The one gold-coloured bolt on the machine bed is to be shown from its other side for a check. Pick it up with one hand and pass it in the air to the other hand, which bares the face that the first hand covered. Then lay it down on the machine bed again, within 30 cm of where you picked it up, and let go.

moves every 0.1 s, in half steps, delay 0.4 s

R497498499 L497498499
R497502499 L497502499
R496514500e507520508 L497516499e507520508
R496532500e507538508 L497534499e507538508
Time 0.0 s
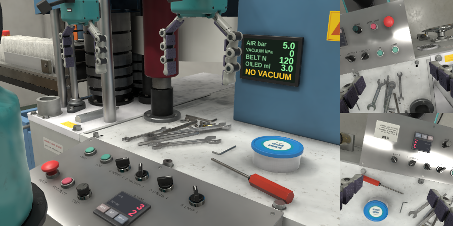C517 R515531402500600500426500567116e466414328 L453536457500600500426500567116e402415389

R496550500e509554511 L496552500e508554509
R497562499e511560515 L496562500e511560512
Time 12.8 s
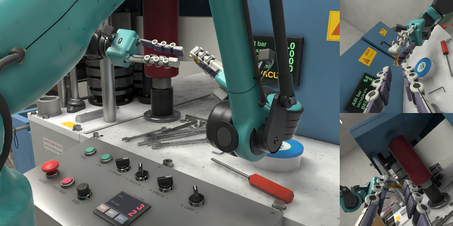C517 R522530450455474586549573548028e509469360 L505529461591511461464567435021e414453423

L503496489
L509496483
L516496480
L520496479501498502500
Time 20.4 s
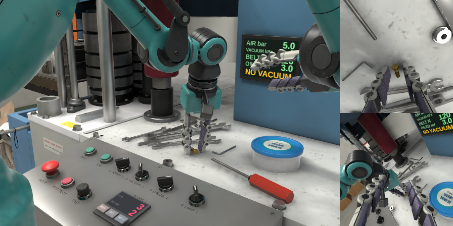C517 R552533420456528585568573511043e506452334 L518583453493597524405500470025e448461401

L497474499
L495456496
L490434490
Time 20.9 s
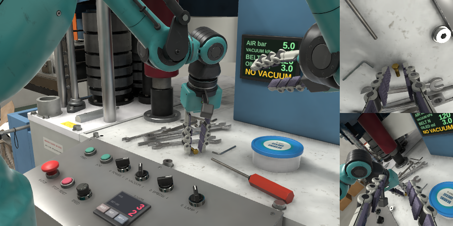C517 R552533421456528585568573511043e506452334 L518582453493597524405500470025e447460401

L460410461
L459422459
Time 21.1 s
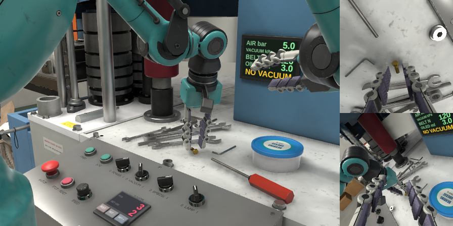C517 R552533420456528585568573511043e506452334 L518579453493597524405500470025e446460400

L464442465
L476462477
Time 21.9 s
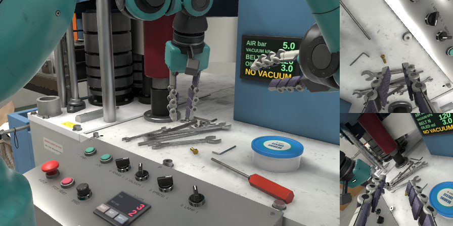C517 R552533420456528585568573511043e506452334 L510558444493597524405501470025e431445391

hold
hold
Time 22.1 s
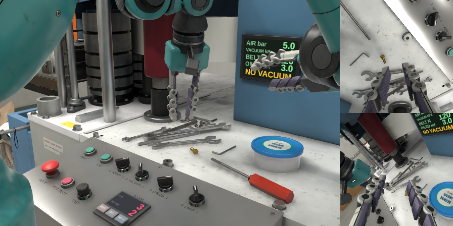C517 R552533420456528585568573511043e506452334 L510558444493597524405500470025e431445391

hold
hold
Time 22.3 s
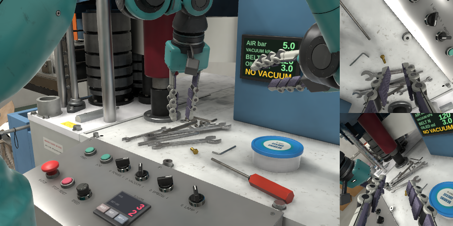C517 R552533420456528585568573511043e506452334 L510558444493597524405500470025e431445391

hold
hold
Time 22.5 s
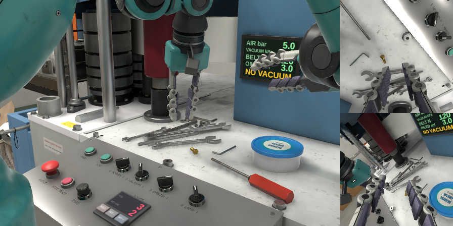C517 R552533420456528585568573511043e506452334 L510558444493597524405500470025e431445391

hold
hold
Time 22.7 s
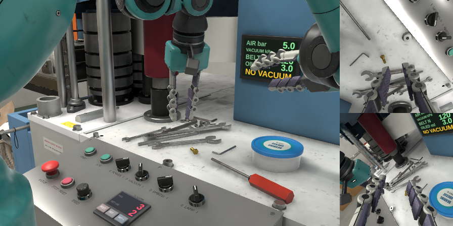C517 R552533420456528585568573511043e506452334 L510558444493597524405500470025e431445391

done
